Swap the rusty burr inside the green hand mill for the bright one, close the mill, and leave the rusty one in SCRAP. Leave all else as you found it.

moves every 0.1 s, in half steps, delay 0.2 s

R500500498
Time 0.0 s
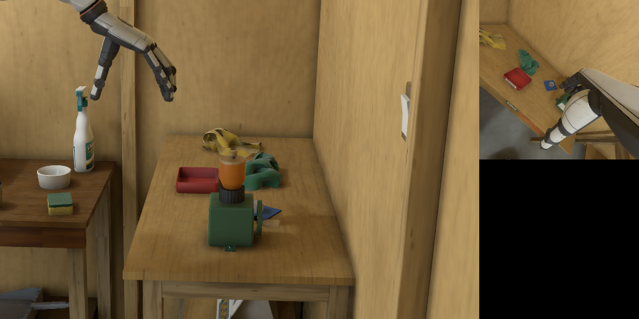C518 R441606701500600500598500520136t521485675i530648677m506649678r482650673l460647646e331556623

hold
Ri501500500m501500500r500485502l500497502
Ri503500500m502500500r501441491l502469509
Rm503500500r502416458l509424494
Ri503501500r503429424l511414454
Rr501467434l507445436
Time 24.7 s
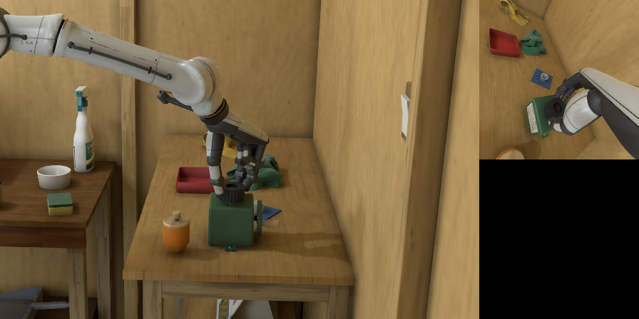C518 R501650670501600499563500577049t520530677i534601678m509601677r486561579l469559572e381563635

R500502498500422502500
R498502498500422504500
R498502498500426504500
R498504500500438504500
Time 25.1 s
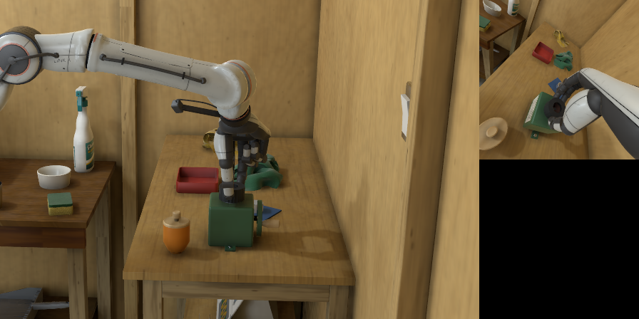C518 R501650670502600499518500598049t521530677i534600678m509601677r486561579l469559572e396573634

R498504500500450504500
R498502500500454502500t501522495i498488497m500493498
R498502498498454502500t501521496i498489498
R498504500498466502500t500510498i499495499m500497499
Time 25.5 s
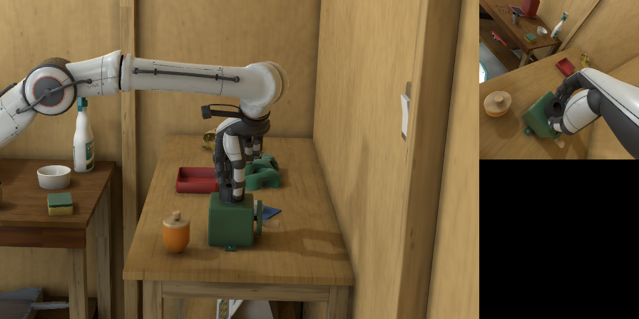C518 R501650670501600500471500596049t521530677i534600678m509601677r486561579l469559572e412588635

Rt500499500i501500500m500499500
R498504500498496502500t500499500i500501500m500501500
Rt500499500i500501500m500502500
R498502498t500499500i500502500m500503500
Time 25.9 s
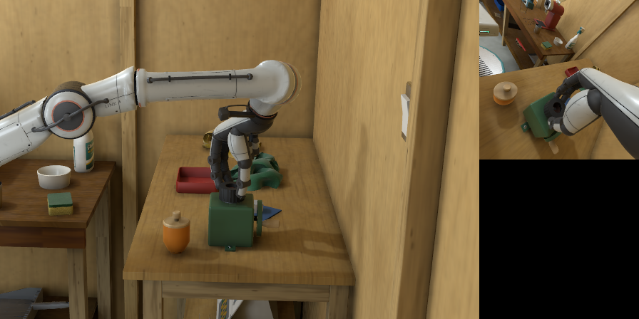C518 R501650670501600501449500586051t521529677i534601678m509601678r486561579l469559572e420601637

Rt500497500i500503500m500504500
Rt500494500i500508500m500506500r500499502l500499502
Rt500496500i499506500r500497509l501497508
Rt500498500r500498506l501498506
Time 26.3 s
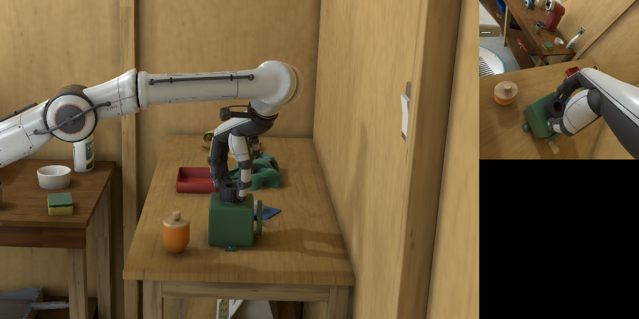C518 R501651670500600500448500585057t521526677i534605678m509605678r486561579l469559572e420602637

Rl501497506
R498498498500512500500t500501500i500499500r500497505l501498504
R498498498500530500500r500497505l501498504
R496496498500540500500
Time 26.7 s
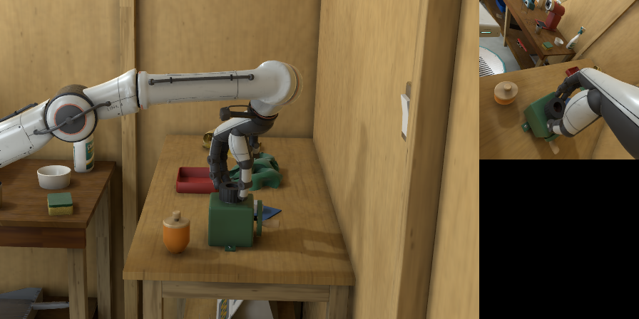C518 R501651670500600500448500586065t521523677i534610678m509609678r486559586l469556579e420602637

R498498500502544498500r500500503l500501502
R500498500502546496500r500501502
R498496498502556496500l500501502
R498496498500570498500r500501501
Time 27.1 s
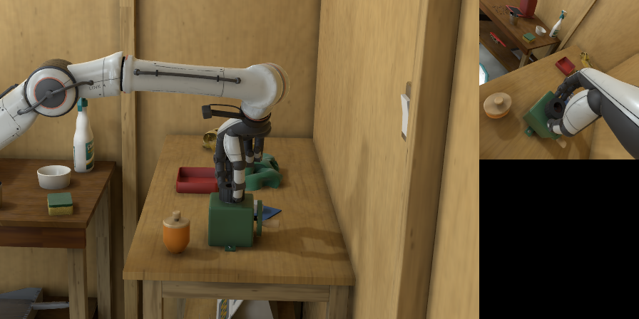C518 R501651670499600499477500597064t521524677i534609678m509609678r486556592l470555583e412589635

R496496498500576498500
R498496498500580496500
R498496498500580494500
R496496500500574494500
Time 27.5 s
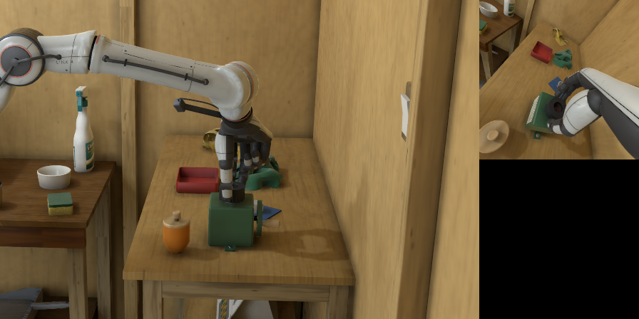C518 R501651670498600499522501598064t521524677i534609678m509609678r486557593l470555585e397574634

R496496500500564496500
R498496498500558496500
R498498498498554496500
R498498500498552498500
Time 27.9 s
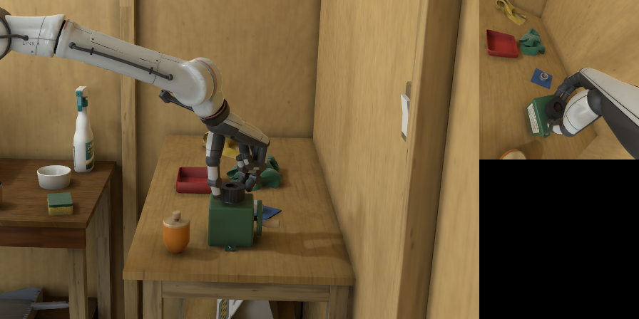C518 R501651670499600500574501567064t521524677i534609678m509609678r486557594l470555585e381564635

R498498502498548498500
R498496500498546498500
R498496500498546498500
R498496500498546498500
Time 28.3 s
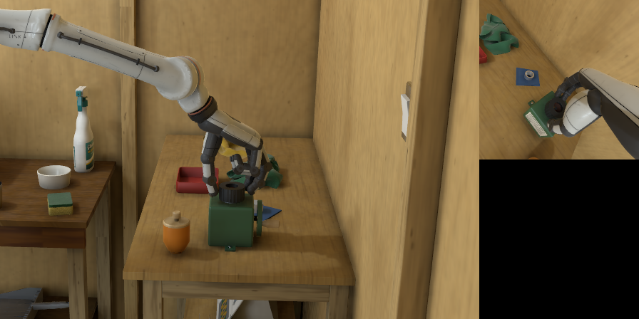C518 R501651670499600500594501534064t521524677i534609678m509609678r486557594l470555585e373561637

R498498500498546498500
R498498500498546498500
R498498500498548500500
R500498498498550500500
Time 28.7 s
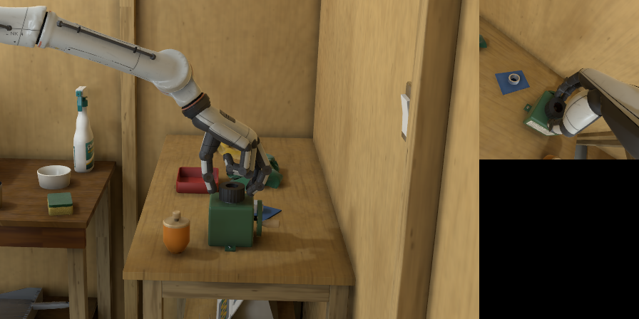C518 R501651670500600501600500504064t521524677i534609678m509609678r486557594l470555585e371560639

R500498498498560500500
R500498498498576500500
R500498500498584500500
R500498500498586502500
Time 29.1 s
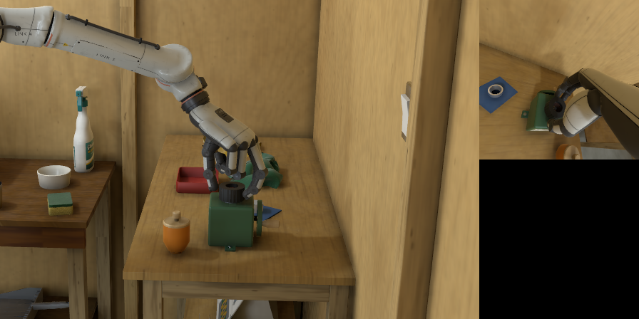C518 R501651670500600501590501457064t521524677i534609678m509609678r486557594l470555585e373561643

R500498500498584502500
R498500500498580502500
R498502498498578502500
R498500498498572502500t500504500i500496500m500497501
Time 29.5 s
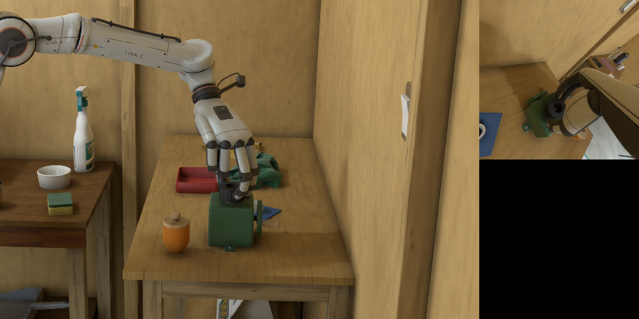C518 R501650670501600501553501415064t521524677i534609678m509609678r486557594l470555585e385569652

R498502498498558504500t500506500i500494500m500495501
R498502498500546504500i500494500m500495500
R498500498500540502500t500505500i500494500m500494500
R498500498500538502500t501499500i500494500m500494500
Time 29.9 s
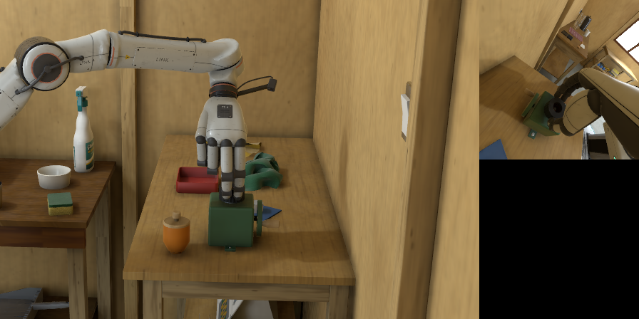C518 R501651670500600500498500400056t521528677i534604678m509606679r486557594l470555585e400582659

R498500496500538502500i500499500m500499500
R498502498500526502500t501507499i499496499m500497499r499500499l500500499
R498504500502510500500t501516497i499493498m500494497r500500496l501500496
Rt501522495i499489497m500490496
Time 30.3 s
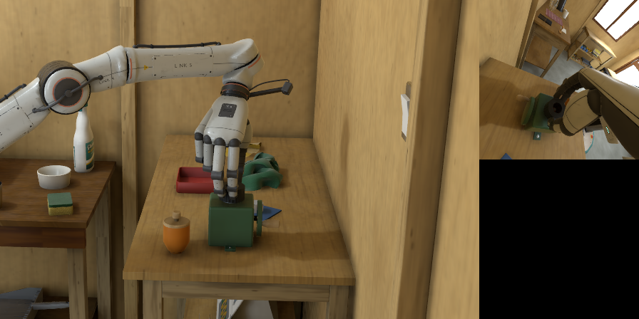C518 R501650670500600499471499404053t521527677i534601679m509602679r486557594l470555585e410595662

Rt501520496r500500496l501501496
R498498498500486502500t501520496i498489498m500490497r500500496l501501496
R498498498498470502500i498489498r500500496
R498500500500462500500r500501496l501501497
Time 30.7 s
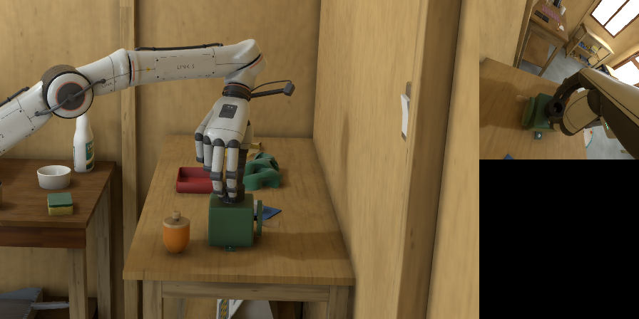C518 R501651670500600500470500405049t522530676i534600678m509602677r486557589l470556580e412597662

R496500500500460498500r500501496l500501497
R496500500500460498500
R498500498500452500500r499501496l500501497
R498500498500438500500
